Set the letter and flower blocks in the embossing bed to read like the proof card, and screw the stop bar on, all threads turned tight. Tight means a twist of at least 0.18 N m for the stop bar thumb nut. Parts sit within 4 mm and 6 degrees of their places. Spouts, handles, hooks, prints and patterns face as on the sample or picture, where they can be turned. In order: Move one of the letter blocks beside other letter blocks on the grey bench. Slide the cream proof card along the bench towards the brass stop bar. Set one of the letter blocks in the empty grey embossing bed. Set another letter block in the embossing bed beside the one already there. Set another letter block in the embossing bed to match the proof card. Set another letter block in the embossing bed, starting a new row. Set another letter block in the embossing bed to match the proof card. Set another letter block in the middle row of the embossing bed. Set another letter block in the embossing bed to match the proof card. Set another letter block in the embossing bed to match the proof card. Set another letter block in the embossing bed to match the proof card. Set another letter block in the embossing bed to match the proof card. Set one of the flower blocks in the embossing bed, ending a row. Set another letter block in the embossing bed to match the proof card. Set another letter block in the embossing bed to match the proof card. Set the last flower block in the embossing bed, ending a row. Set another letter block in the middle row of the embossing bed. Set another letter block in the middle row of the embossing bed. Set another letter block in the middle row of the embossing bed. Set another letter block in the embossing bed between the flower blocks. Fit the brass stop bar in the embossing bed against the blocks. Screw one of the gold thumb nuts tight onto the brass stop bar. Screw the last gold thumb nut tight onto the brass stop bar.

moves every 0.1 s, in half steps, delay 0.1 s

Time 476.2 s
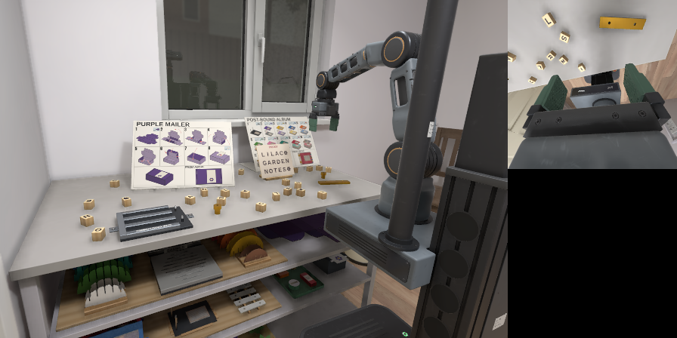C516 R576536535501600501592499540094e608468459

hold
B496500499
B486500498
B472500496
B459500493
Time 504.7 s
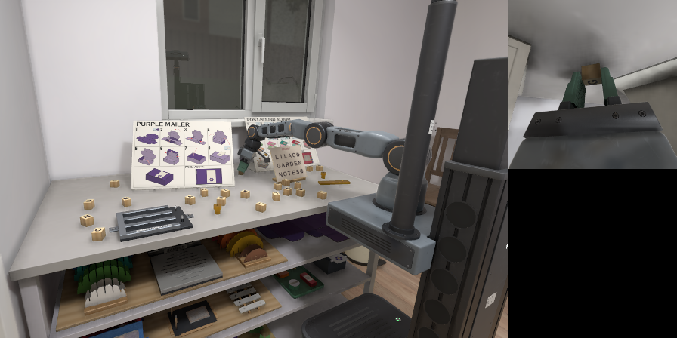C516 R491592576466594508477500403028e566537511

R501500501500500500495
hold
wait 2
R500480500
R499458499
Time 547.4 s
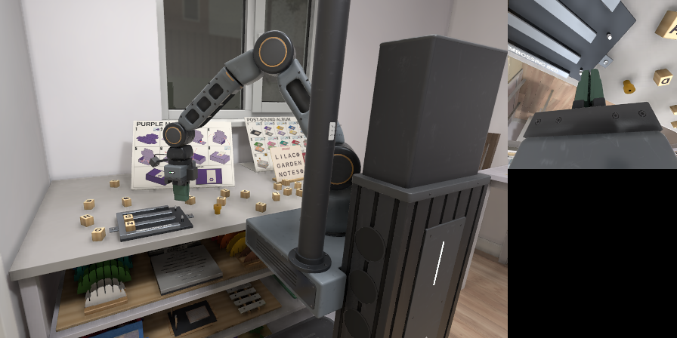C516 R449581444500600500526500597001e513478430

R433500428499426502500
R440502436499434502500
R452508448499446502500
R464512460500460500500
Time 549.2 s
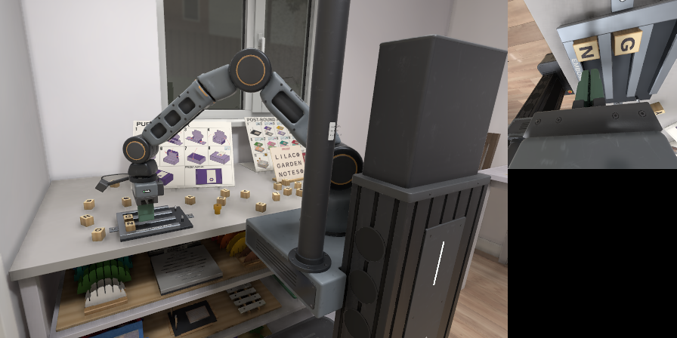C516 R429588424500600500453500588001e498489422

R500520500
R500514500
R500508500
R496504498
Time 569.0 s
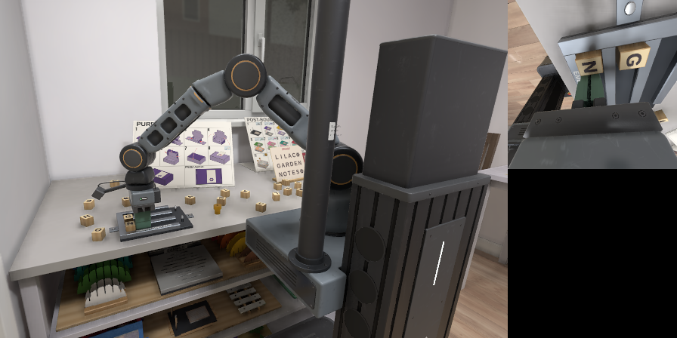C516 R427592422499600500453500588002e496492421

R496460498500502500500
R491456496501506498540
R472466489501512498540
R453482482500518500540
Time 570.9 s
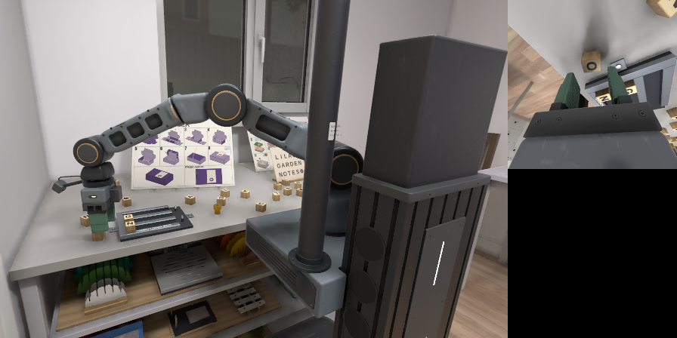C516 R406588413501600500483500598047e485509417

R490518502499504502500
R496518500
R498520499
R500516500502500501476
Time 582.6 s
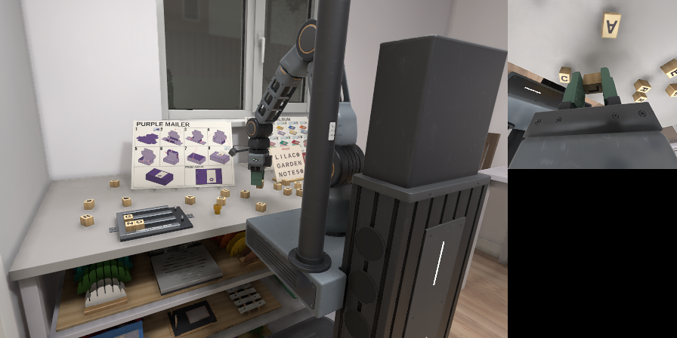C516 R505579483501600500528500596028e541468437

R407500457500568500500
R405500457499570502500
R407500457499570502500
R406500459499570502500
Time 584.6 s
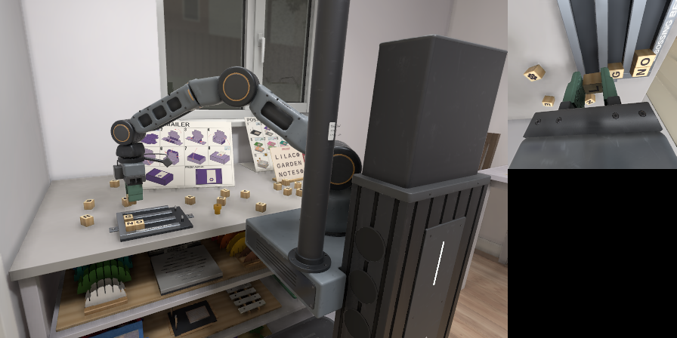C516 R413580442500600500551500414028e491499430

R496514498500504500500
R498508499
R500504500
hold
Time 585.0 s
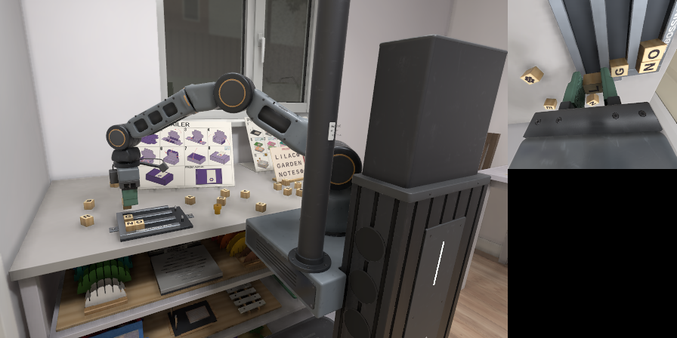C516 R411583441500600500546500411028e489502430

hold
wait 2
R501508503499498502500
R500516504
R500524504
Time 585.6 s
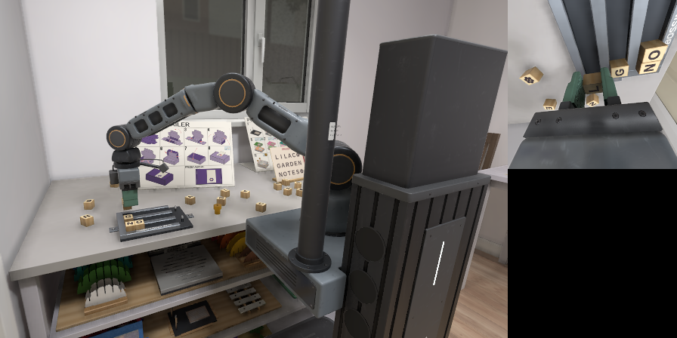C516 R412584441500600500547500412028e489502430

R501526503
R501526503
R499522502
R500518500
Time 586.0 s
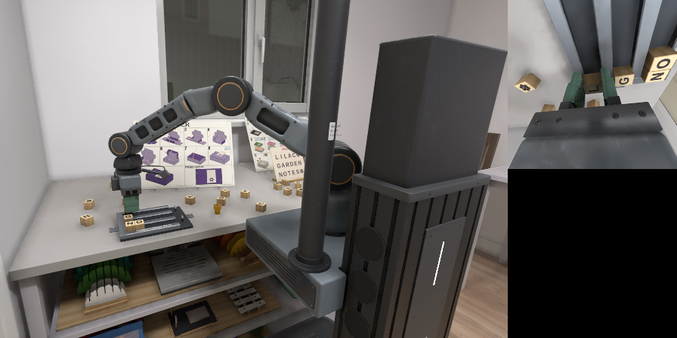C516 R412589442499600500547500412028e488504430

R500518500
R498518499
R496506500
R494502499
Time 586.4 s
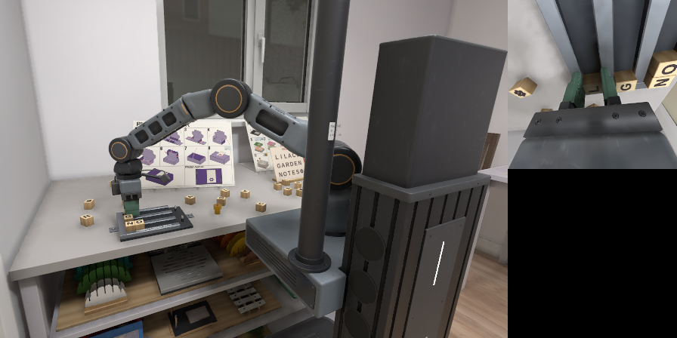C516 R412592442500600500547500412028e487505430

hold
hold
hold
R500500500500500500500
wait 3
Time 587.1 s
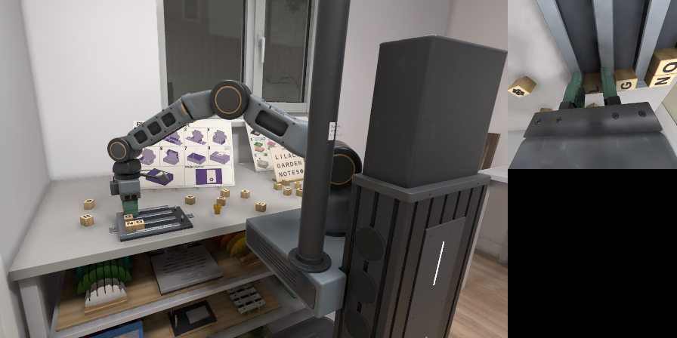C516 R411592442500600500547500412028e487506430

R499500502500500500510
R499500502500500500507
hold
hold
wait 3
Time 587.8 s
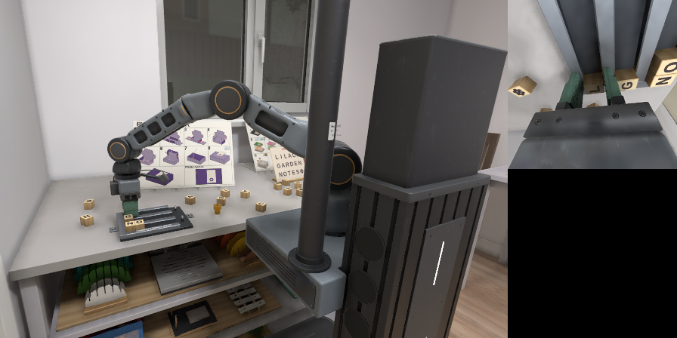C516 R411592442500600500547500412035e487506430

hold
R500490500
R500476500
R504462502
R509456504
R526468510
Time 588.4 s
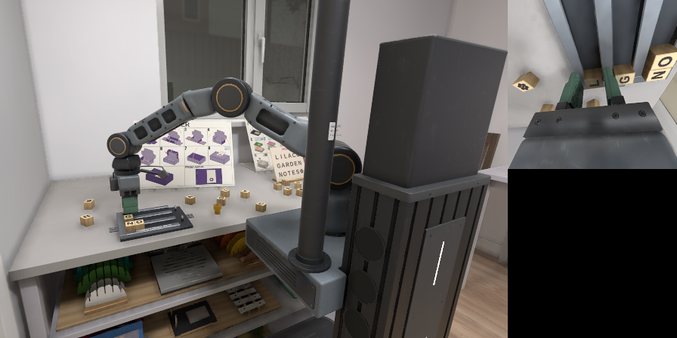C516 R411589442500600500547500412035e488504430

R545482517499498502500
R572494526500496500500
R594496536500496500500
R609498541500496500500
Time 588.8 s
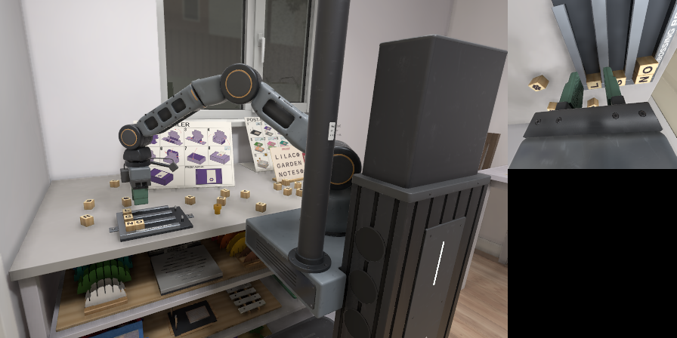C516 R420583445499600500548500413035e494495431

R617500543500496500500
R620500545501496498500
R622500546501496498500
R624500547501494498500
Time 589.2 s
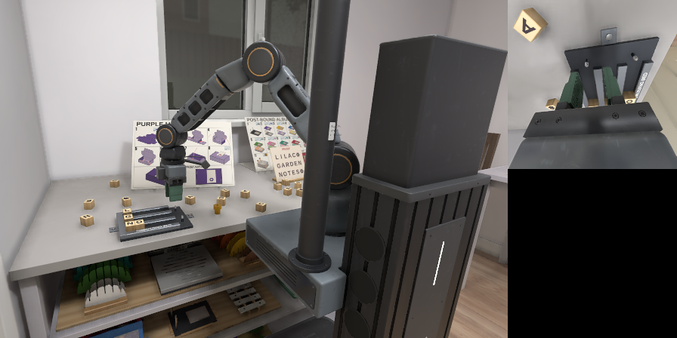C516 R444583454499600500551500414035e509482434

R622500546500494500500
R620500545500496500500
R622500546501496498500
R622500546501494498500
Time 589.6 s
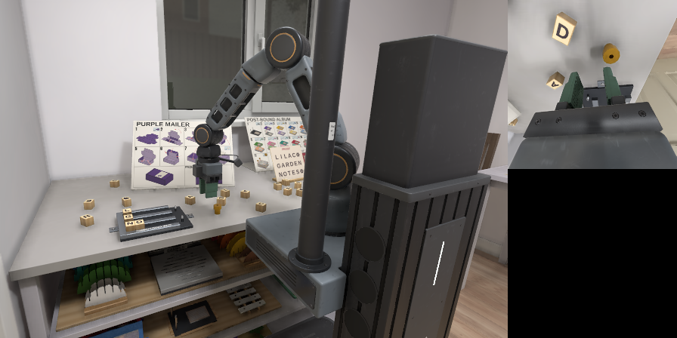C516 R470583463498600499554500416035e524473436

R621500547
R621498548501496498500
R621498548501496498500
R622500546501494498500
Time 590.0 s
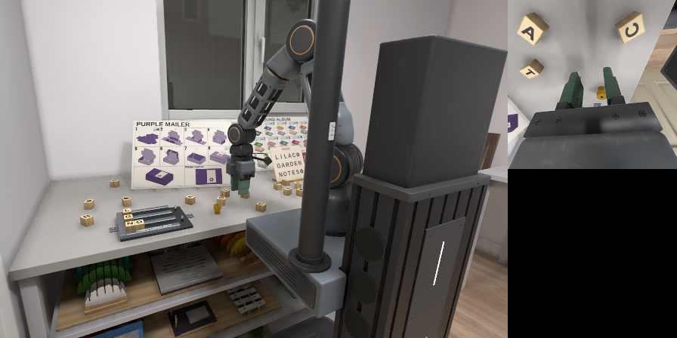C516 R492583471499600499557500418035e537469436

R622500546501494498500
R623500548
R622500550500496500500
R623500548501494498500
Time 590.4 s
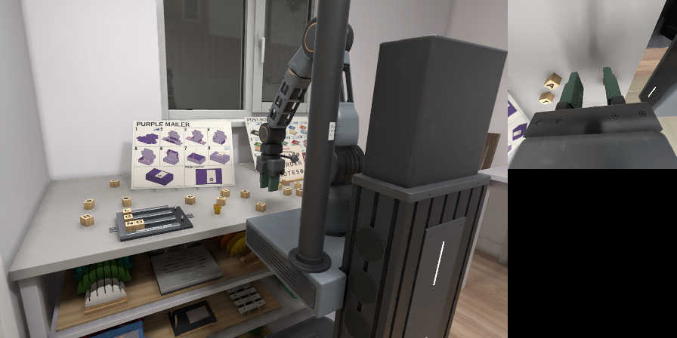C516 R521583482499600500560500420035e546467435

R621498548501494498500
R623498548501496498500
R621500549501496498512
R616504545501496498500
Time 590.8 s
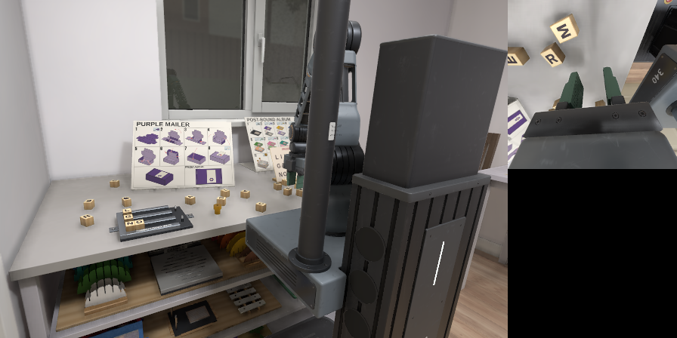C516 R546583491498600499563501422035e553467438

R607506541501496498500
R585510535501496498500
R563514526
R538516518
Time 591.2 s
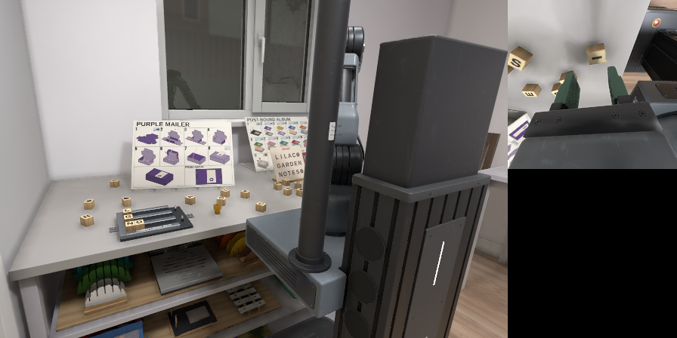C516 R568584499499600500565501424047e559469445

R517516510
R505512504
R502510501
hold
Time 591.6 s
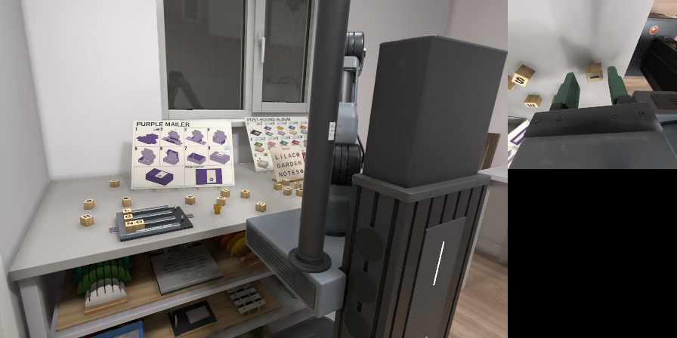C516 R573587501499600500565500424047e561471450

hold
hold
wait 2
R500506500
R501512498501498498500
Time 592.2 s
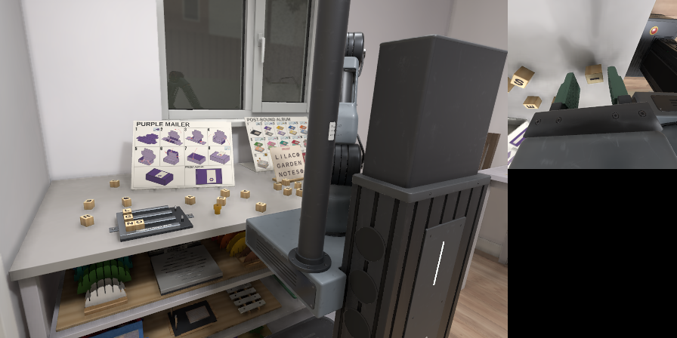C516 R573588501499600500565500424047e561471450

R501518498
R501520498
R501520498
R500516500500500500476
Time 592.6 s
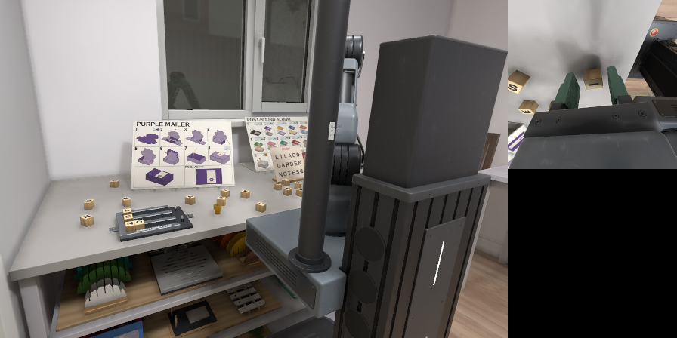C516 R573592501500600500566500425047e562473452

R500510500
R500506500
R500502500
hold
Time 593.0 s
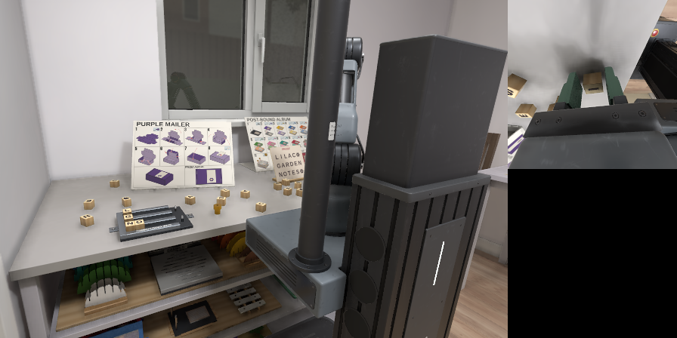C516 R573594500500600500566500425035e562474454

hold
hold
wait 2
R500480500
R500460500
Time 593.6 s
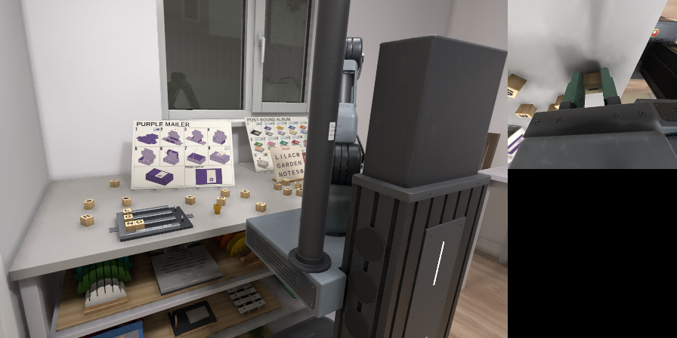C516 R573594500500600500566500425028e562474455

R496440498
R488432497
R469448490500502500500
R449474482
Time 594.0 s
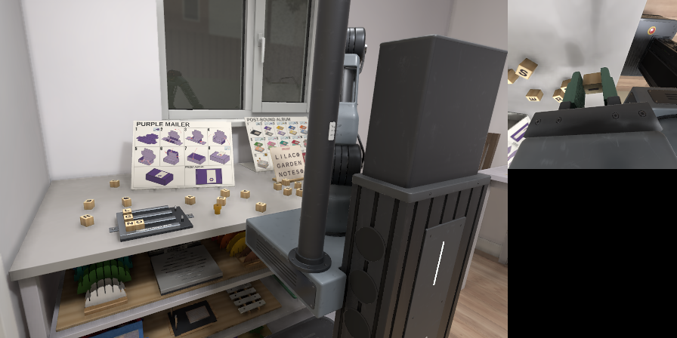C516 R572583500500600500566500425028e560470445

R423492472500504500500
R402498464499506502500
R385500458499506502500
R376500453499504502500
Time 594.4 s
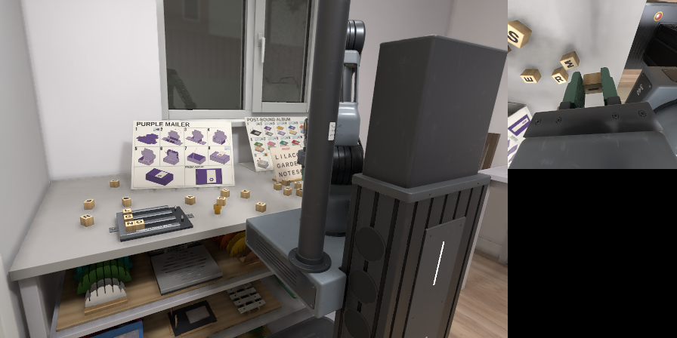C516 R554579494501600500563500423028e555467437

R374500453499504502500
R373500454499506502500
R373500454499506502500
R371500453499506502500
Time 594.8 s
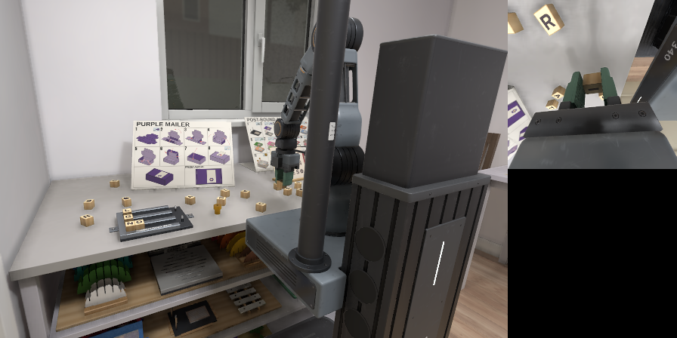C516 R528579484501600501561500420028e550466432

R374500453499506502500
R373500454497506501500
R371500453497506501500
R371500453499506502500
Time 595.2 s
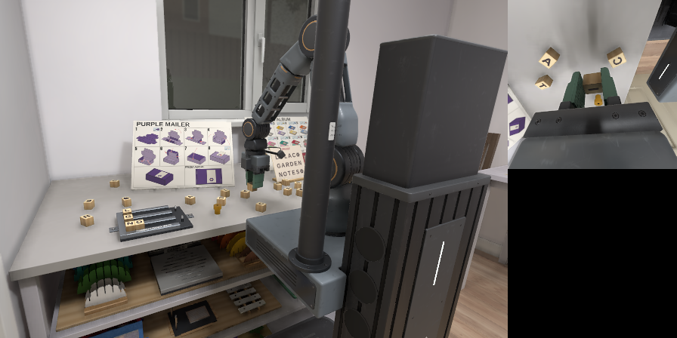C516 R505579476501600500558500418028e543467433

R371500453
R371500453499504502500
R373500454499506502500
R371500453499506502500
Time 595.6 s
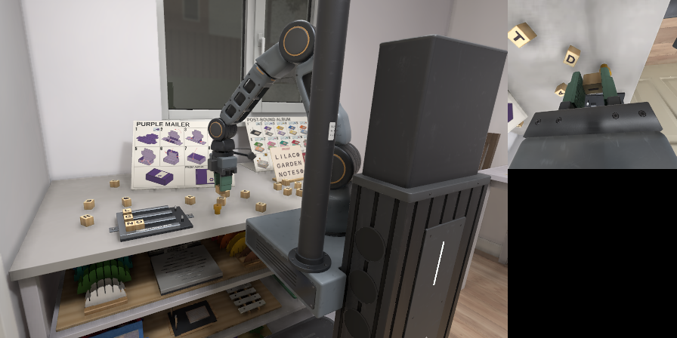C516 R475579465501600500554500416028e530471435

R370500453499506502500
R371502453499506502500
R373500454499506502500
R371500453499506502500
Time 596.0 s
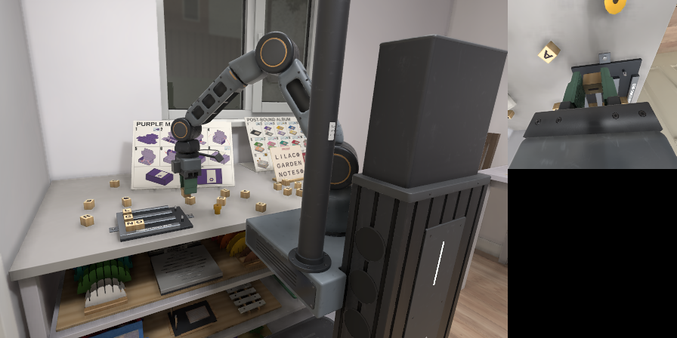C516 R448579455501600500551500414028e515477434

R379504457499506502500
R388506461
R411512468500504500500
R433516477
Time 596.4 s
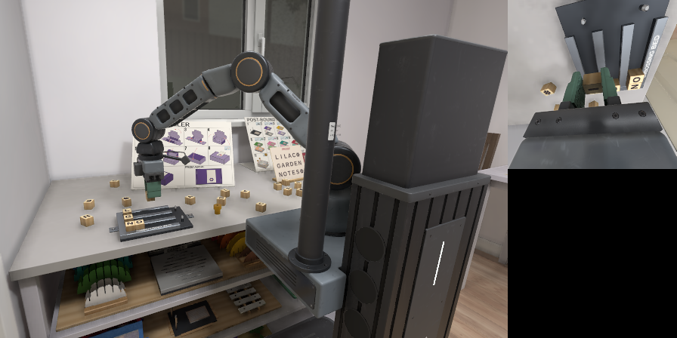C516 R424579447500600500548500412028e500489432

R460518487
R480518495
R494514499
R497510501
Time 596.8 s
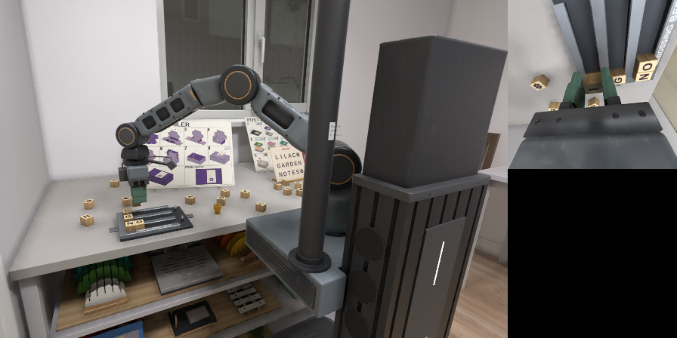C516 R417583444500600500547500412028e493497431

hold
R500502500
hold
hold
R502500501
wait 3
